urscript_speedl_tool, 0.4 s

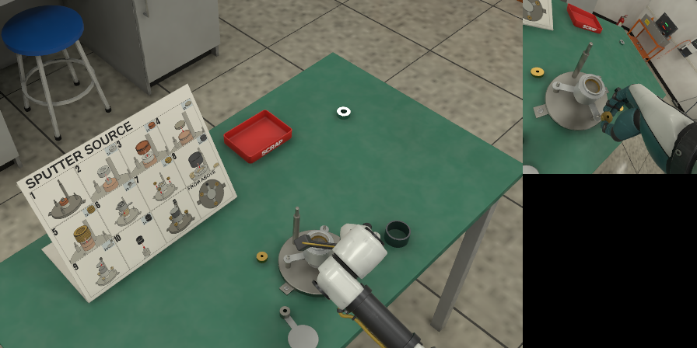R 167 1084 736, 0 100 0, 17 0 99, 16, tips 16 31 124, 24 62 125, 6 62 125, -10 43 56, -22 42 51. Base. Camera 1166, -1 74 67, 100 1 0

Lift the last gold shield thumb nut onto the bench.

speedl(in_tool([-0.104, -0.038, 0.104, 0.00, 0.01, 0.25]), a=5)
rq_move(252)
set_thumb([-0.003, 0.001, 0.000])
set_index([0.000, 0.000, 0.000])
set_middle([0.000, 0.000, 0.000])
set_ring([0.000, 0.000, 0.000])
set_little([0.000, 0.000, 0.000])
set_base([0.000, 0.000, 0.000])
